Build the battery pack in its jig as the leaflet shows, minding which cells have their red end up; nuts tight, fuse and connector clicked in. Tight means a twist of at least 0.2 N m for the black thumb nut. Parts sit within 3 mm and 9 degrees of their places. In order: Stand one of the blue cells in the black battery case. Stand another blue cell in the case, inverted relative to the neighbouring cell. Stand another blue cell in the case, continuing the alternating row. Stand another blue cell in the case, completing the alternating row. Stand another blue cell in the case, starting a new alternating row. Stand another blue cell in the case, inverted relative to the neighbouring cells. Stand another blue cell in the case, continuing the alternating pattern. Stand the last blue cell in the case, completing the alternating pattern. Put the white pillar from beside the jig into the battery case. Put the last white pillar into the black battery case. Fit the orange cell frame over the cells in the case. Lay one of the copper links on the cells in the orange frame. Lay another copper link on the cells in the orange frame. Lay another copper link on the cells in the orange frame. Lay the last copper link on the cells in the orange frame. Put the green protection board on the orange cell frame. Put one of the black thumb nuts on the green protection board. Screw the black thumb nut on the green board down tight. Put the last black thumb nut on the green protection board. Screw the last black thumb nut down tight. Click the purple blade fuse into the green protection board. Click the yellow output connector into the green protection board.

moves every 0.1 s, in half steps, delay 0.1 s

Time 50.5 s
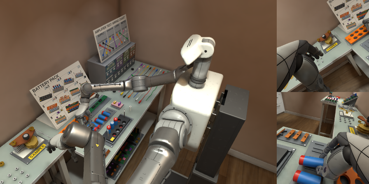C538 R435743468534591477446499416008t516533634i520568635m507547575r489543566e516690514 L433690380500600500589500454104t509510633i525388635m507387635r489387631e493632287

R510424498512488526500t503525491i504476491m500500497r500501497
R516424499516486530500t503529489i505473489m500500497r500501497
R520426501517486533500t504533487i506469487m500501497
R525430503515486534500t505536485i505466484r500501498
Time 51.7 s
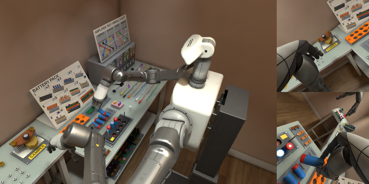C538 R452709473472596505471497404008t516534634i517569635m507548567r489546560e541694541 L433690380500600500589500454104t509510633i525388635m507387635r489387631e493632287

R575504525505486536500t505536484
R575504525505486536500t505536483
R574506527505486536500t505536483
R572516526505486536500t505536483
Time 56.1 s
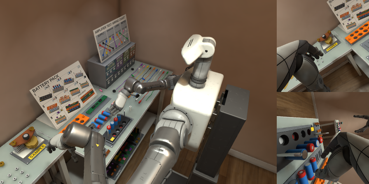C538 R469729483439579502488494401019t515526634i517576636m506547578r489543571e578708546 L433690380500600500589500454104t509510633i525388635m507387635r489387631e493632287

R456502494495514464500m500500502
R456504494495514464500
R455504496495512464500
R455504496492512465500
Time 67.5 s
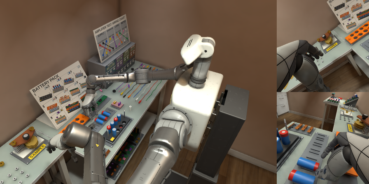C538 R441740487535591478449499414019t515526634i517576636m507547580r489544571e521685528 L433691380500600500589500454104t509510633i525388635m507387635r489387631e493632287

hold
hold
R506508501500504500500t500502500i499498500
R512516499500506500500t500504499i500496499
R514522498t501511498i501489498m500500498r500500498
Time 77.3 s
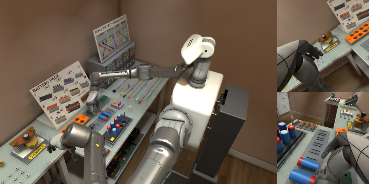C538 R446741496535591478449499414019t515526634i516576635m507547580r489544571e525682535 L433690380500600500589500454104t509510633i525388635m507387635r489387631e493632287

R511516501500506500500t500502500i500498500
R514522498t501514497i502486497m500500498r500500498
R513524495t500501500i500498500m500500501r500500501
R510520494t500507499i500493499m500500499r500500499
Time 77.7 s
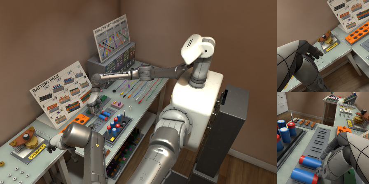C538 R448744496534591477447499415008t516534633i518568634m507547579r489544570e527684536 L433690380500600500589500454104t509510633i525388635m507387635r489387631e493632287

R509516495t499494502i499506502m500500501r500500501
Ri499504501
Rt499495501i499505501
R504502502t499494501i499502500
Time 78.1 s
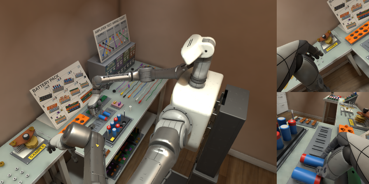C538 R449747495534591477447499415012t515532634i516573636m507547580r489543571e528686535 L433691380500600500589500454104t509510633i525388635m507387635r489387631e493632287

Rt499494501i500500499
Rt499493501i500499500
Rt499497501i500498500
Rt500498500i500496500
Ri500495500
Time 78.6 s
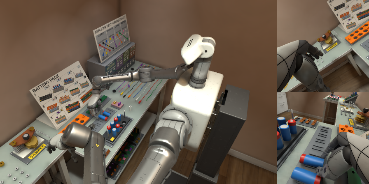C538 R448747495534591478447499415013t515531634i516573636m507547580r489544571e527686535 L433690380500600500589500454104t509510633i525388635m507387635r489387631e493632287

Rt500499500i500499500
Rt501512497i502486496m500500499r500500499
Rt503526491i505473489m500500496r500500497
R504498502t504536484i507464482
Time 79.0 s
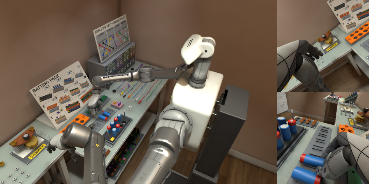C538 R449747495534591478447499415010t516533633i516571635m507547580r489544571e528686535 L433690380500600500589500454104t509510633i525388635m507387635r489387631e493632287

R504484500t503532486i505467485m500500497r500500497
R504468500t503529489i504471488m500500497r500500497
R502450501t502521493i504479493m500500497r500500497
R502440501501500503500t501515495i503485495m500500497r500500497e501472521
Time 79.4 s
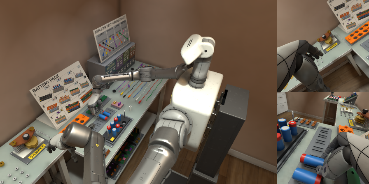C538 R449745495534591477447499415008t516534633i516569635m507547575r489544567e528685537 L433690380500600500589500454104t509510633i525388635m507387635r489387631e493632287

R505432498506494514500t501516495m500500497r500501497
R511428496514490527500t502520493i502481493m500500497r500501497
R512426495516486532500t502524492i503477492m500500497r500501497
R514426494516486532500t503528490i504474490m500500497r500501498
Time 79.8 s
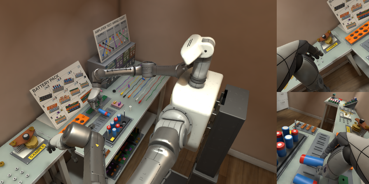C538 R449731495525595484450499413009t516533634i517569635m507547571r489544563e532680544 L433691380500600500589500454104t509510633i525388635m507387635r489387631e493632287

R518428491516486532500t503531487i505471487m500501498
R524432487515486534500t504534485i506467485r500502499
R534438485512486535500t504535484i506465484m500501499
R543444481510486534500t504535484
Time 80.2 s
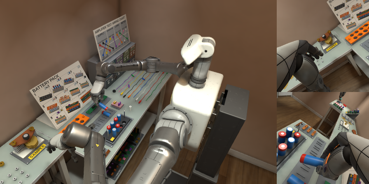C538 R451717493502600497460498408008t516534634i516569635m507548568r489546561e538675551 L433691380500600500589500454104t509510633i525388635m507387635r489387631e493632287

R552458474510486534500t504535484
R560474469510486534500t504535484
R564488464509486536500t504535484
R567498463508486535500t504535484
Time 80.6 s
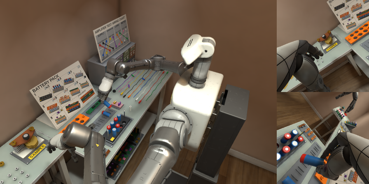C538 R460707488476597505470497405008t516534634i516569635m507549567r489547560e549676557 L433690380500600500589500454104t509510633i525388635m507387635r489387631e493632287

R568502464508486535500t504535484
R568504464505484536500t504535484
R568508466505484536500t504535484
R565512467503486535500t504535484e573546496
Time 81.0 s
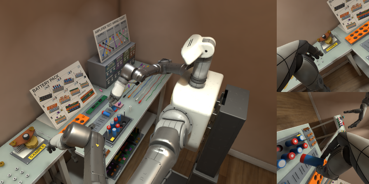C538 R471707482454588507479497402008t516534634i516569635m507549567r489547560e563684559 L433690380500600500589500454104t509510633i525388635m507387635r489387631e493632287

R552518472502490532500t504535484e559498515
R538526481502490528500t504535484e534430543
R536534486501488525500t504535484e532440535
R535548488499486529500t504535484e558510504
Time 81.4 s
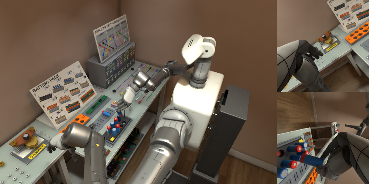C538 R482709475433574504489496401008t516534634i516569635m507549567r489547560e575684563 L433690380500600500589500454104t509510633i525388635m507387635r489387631e493632287

R529562490499486535500t504535484e579560479
R522568495500486538500t504535484
R517568497499488535500t504535484
R509556500498490528500t504535484
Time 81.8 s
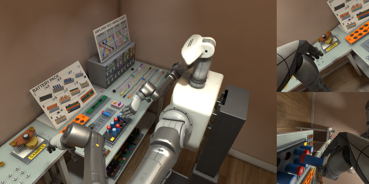C538 R488721472416554496502495400008t516534634i516569635m507549567r489547560e590691560 L433690380500600500589500454104t509510633i525388635m507387635r489387631e493632287

R504540500499492520500t504535484
R502520501t504535484
Rt504535484
Rt504535484
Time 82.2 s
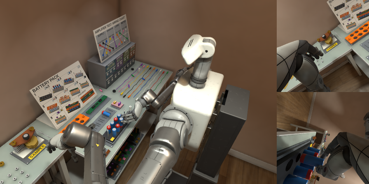C538 R489730471409541491508495400008t516534634i516569635m507549567r489547560e598698555 L433690380500600500589500454104t509510633i525388635m507387635r489387631e493632287

Rt504535484
Rt504535484
R500502504499500497500t504535484
R499504506500500496500t504535484
R500508504t504535484
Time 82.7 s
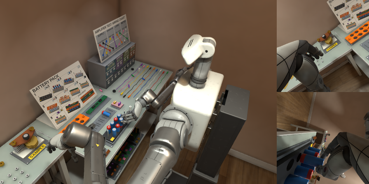C538 R489731472410542490508494400008t516534634i516569635m507549567r489547560e598698556 L433690380500600500589500454104t509510633i525388635m507387635r489387631e493632287

R502512501t504535484
R503516499t504535484
R503516499t504535484
R502516501t504535484
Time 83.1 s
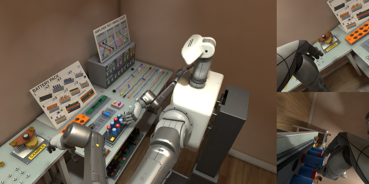C538 R488734472410543491508495400008t516534634i516569635m507549567r489547560e597698556 L433690380500600500589500454104t509510633i525388635m507387635r489387631e493632287

R502512501t503535484
R502506501t503535484
Rt503535484
R503498499t503535484
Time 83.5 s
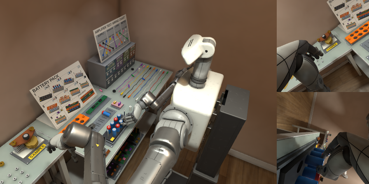C538 R488736472410543491508495400008t516534634i516569635m507549567r489547560e597699555 L433690380500600500589500454104t509510633i525388635m507387635r489387631e493632287

Rt503535484
Rt502527489i505473489
Rt500510497i501490497
R502498501t500499500i499500500
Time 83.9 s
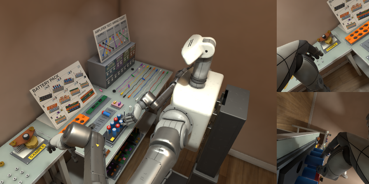C538 R488736472410543490508494400008t516534634i518569635m507549567r489547560e597699555 L433690380500600500589500454104t509510633i525388635m507387635r489387631e493632287

R501498503i499500500
R502492501t500500499i499500500
R504474500t500500499i499500500
R502458501501500498500t500498500i499503500
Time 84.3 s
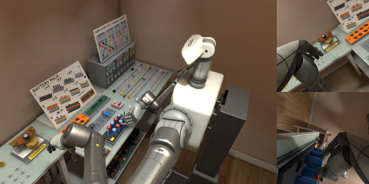C538 R488735472410543491508494400012t516532633i517571635m507549567r489547560e597699555 L433690380500600500589500454104t509510633i525388635m507387635r489387631e493632287

R490458511501506485500t499493501i500505500m500499503r500499503
R478466518501510470500t499494501m500498506r500497507
R469476523501512465500i500501500m500500506r500497507
R465484527502514463500m500500507r500498506
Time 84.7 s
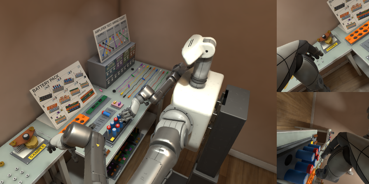C538 R486728474415553494504494400018t515527634i516575635m507547571r489545564e590691560 L433690380500600500589500454104t509510633i525388635m507387635r489387631e493632287

R464490529500514462500m500500503r500499504
R463492531500514464500m500500502r500500503
R463494531498512463500m500500502
R464496529498512463500
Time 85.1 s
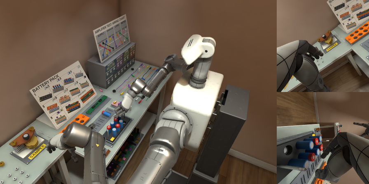C538 R479727481432573502492495400019t514526634i516575635m507547576r489543570e574677565 L433690380500600500589500454104t509510633i525388635m507387635r489387631e493632287

R463498531496514462500m500500502
R463500531495514464500m499500502
R463500531495512464500
R463500531493512463500e433430487
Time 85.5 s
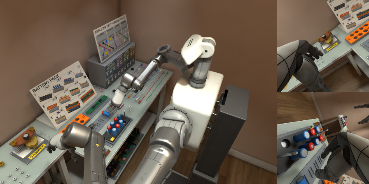C538 R470728488457590505480496402019t514526634i516575635m507547579r489544571e560661567 L433690380500600500589500454104t509510633i525388635m507387635r489387631e493632287

R462500533493514463500m500500501e439442484
R462504533491514464500e443460479
R463506531491514464500e444484473
R465506532491514464500e452500475
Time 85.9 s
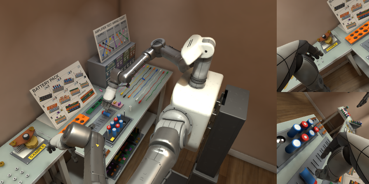C538 R462729495482598502470497405019t514526634i516575635m507547580r489544571e547649564 L433691380500600500589500454104t509510633i525388635m507387635r489387631e493632287

R465510530488514465500e452518470
R465514530488514465500e451526467
R465516530488514465500e452530461
R470522530487514467500e449538458
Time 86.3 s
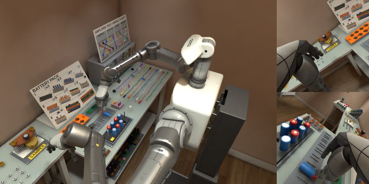C538 R456731500505600496461498408019t514526634i516575635m507547580r489544571e537651558 L433690380500600500589500454104t509510633i525388635m507387635r489387631e493632287

R474528525484514468500e448540452
R481536520486512469500
R489530513489510477500
R497524505493508483500
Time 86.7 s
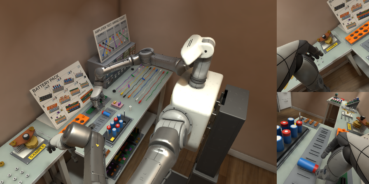C538 R451738505530594482451499413019t514526634i516575635m507547580r489544571e527659548 L433690380500600500589500454104t509510633i525388635m507387635r489387631e493632287

R503512504495504491500
R504502502
hold
hold
R506506501502506501500t500502500i500498500
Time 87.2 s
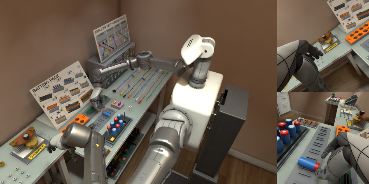C538 R451741506535591478449499414019t514526634i516575635m507547580r489544571e524663544 L433690380500600500589500454104t509510633i525388635m507387635r489387631e493632287

R512516499500510500500t500504499i500496499
R514522498500508500500t501512498i501488498m500500498r500500498
R512524497t500501500i500499500m500501500r500500501
R512520495t500506499i501494499m500500499r500500499
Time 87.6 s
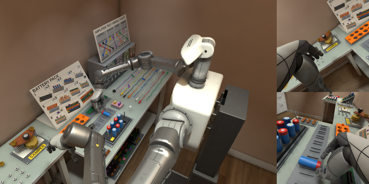C538 R452743505534591477445499416015t515529634i517572635m507547580r489544571e526665546 L433691380500600500589500454104t509510633i525388635m507387635r489387631e493632287

R509516495t499495501i499506501m500500501r500500501
R505508498i499505501m500500501
Rt499495501i499505501
Rt500498500
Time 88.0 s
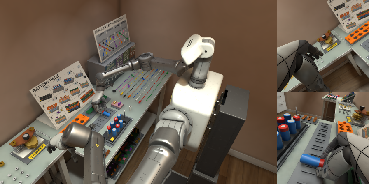C538 R453747504534591477445499417014t515530634i517573635m507547580r489543571e527667546 L433691380500600500589500454104t509510633i525388635m507387635r489387631e493632287

Ri500499500
Rt500502500i500497500
Rt501504501i500494500
Ri500494500
Rt501505500i500493500
